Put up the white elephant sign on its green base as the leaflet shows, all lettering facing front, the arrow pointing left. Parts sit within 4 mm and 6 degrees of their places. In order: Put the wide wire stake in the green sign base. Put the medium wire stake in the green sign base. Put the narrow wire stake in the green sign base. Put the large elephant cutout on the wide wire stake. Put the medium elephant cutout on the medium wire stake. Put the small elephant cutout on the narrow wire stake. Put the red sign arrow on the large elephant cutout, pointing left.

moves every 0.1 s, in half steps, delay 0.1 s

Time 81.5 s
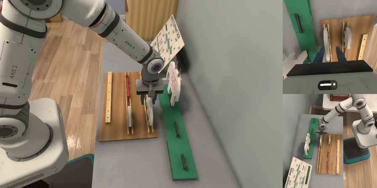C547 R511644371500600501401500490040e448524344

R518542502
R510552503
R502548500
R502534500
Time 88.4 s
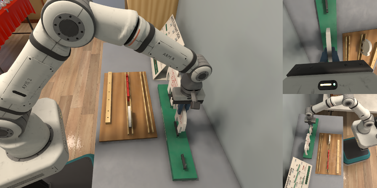C547 R545636352500600501400500495011e464534336

R504530500500494500500
R502528500500490500500
R500522500500490500509
R500514500500492500500
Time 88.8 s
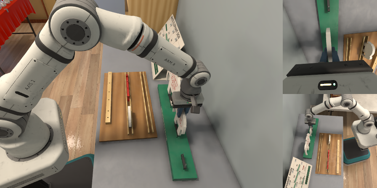C547 R546641352500600501400500490012e466536336

R500506500500494500509
R500504500500496500509
hold
R500504500500500500509
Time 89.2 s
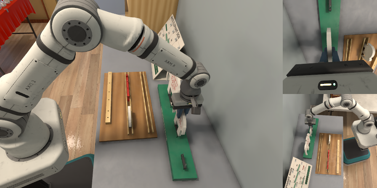C547 R546642352500600501401500487013e467537336

R500500500
hold
hold
hold
R500500500500500500527
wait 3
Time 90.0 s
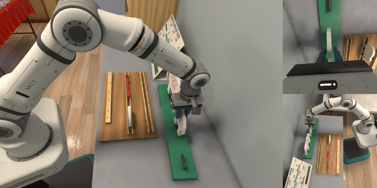C547 R546642352500600501401500487030e467537336

R500498500
R500484500
R498466500
R496448500
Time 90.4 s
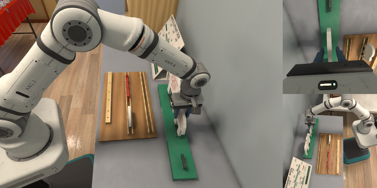C547 R546640352500600501401500487039e466536336

R494438501
R474446505
R445462510
R417488518
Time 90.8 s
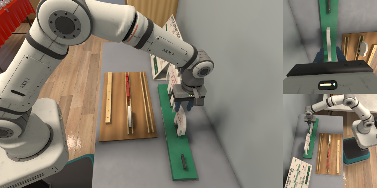C547 R544630353500600501401500487039e461532336

R404512521
R400536524500502502500
R402550525
R404556525500502500500
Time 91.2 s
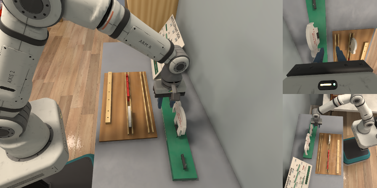C547 R526631357500600501401500488039e449523337

R404556523500502500500
R400552524
R400550522500502502500
R408542521
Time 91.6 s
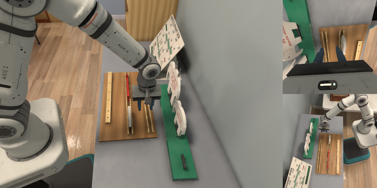C547 R505643362500600501401500489039e442520339

R419536517
R445528512
R469520508
R488512503
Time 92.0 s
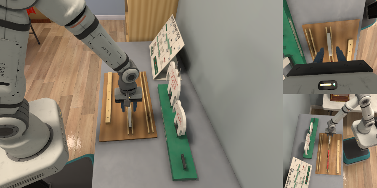C547 R489651365500600500401500490039e438518342

R496504500
hold
hold
R500500500
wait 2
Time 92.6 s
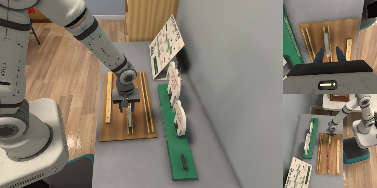C547 R487653366500600501401500490039e438518343

R510512501
R518526502
R516544502
R508552499
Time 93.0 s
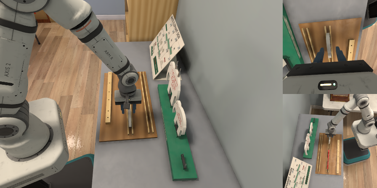C547 R489656366500600501401500490039e441520344

R502548500
R500534500
R500518500
hold
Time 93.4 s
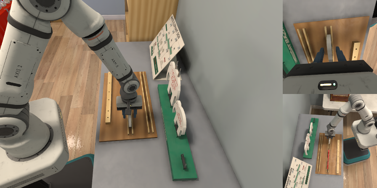C547 R490665366499600500401499490039e449525347

hold
R498500500500500500460
hold
hold
hold
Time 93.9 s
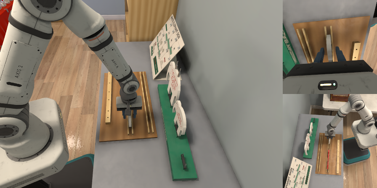C547 R490666366500600501401500490033e449525347

hold
hold
hold
hold
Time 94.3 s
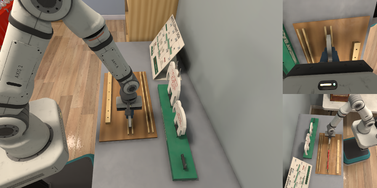C547 R490666366500600501401500490011e449525347

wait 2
R502482500
R506464497
R522460483
R543466469
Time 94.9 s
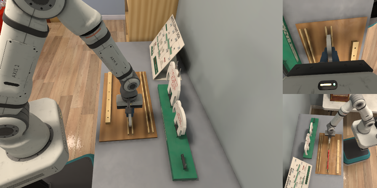C547 R491661366499600501401499490011e447524346

R564470448
R575472431500502498500
R577474419
R575476415
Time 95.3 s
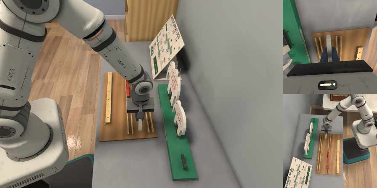C547 R504655354500600501400500491011e448523339

R572476413498502500500
R570476411498504500500
R572474411
R572472413500502500500
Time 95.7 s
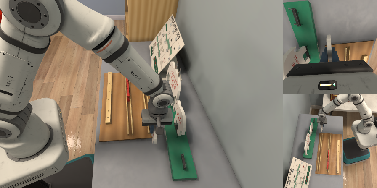C547 R521649333500600501400500492011e455526328

R575470417500502500500
R580466422500504498500
R585462434
R591460447
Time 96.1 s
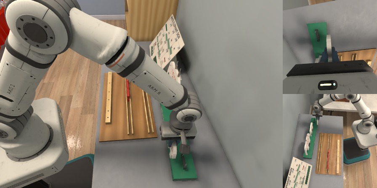C547 R538642317500600501400500494011e461531320

R589464470
R577474491498502500500
R555494502
R531514506
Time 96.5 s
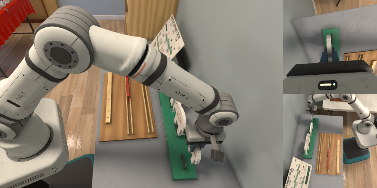C547 R553637313499600500400499495011e468537318

R513526505
R502524504
R500516500
hold
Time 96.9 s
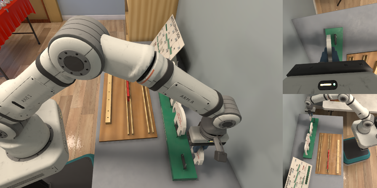C547 R555642314500600500400500495011e472542319

R500500500
hold
hold
hold
R488502499
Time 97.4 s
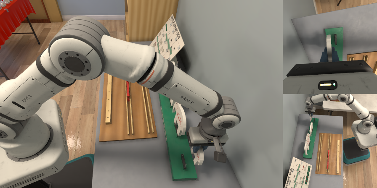C547 R555642314500600500400500495011e472542319

R476504499
R471506497
R473506497
R476508499
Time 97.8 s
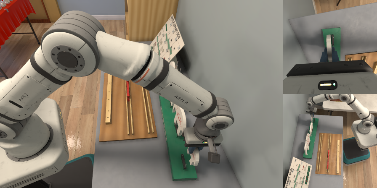C547 R551643314500600500400500495011e470539319

R480506500
R486504500
R494502499
hold
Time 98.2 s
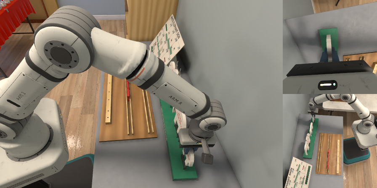C547 R548644314500600500400500495011e468537319

R500500500
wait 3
R498500500
R500504500
R500506500
R500510500
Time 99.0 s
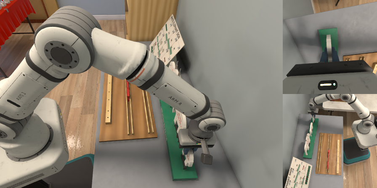C547 R547645314500600500400500495011e468537319

R498510500
R500510500
R502510500
hold
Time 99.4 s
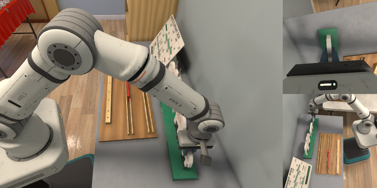C547 R548648314500600500400500495011e469539318

hold
hold
hold
R502508500500500500509
R504514502500498500500
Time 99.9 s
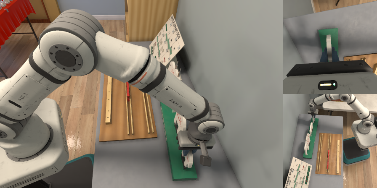C547 R548648314500600500400500495011e470539318

R504518502500492500500
R502516500500488500509
R500514500500488500500
R500508500500490500509
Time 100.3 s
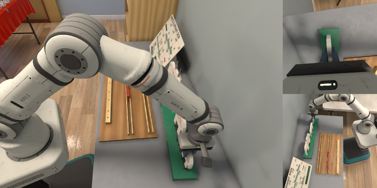C547 R548651314500600500401500489012e472541318

R500504500500494500509
R498504500500496500509
hold
R498504500500500500509
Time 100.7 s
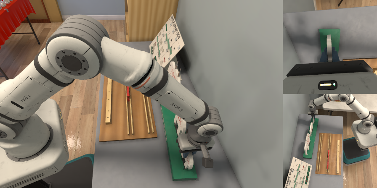C547 R548652314500600500401500485012e471541318

R500504500
hold
R500500500
hold
hold
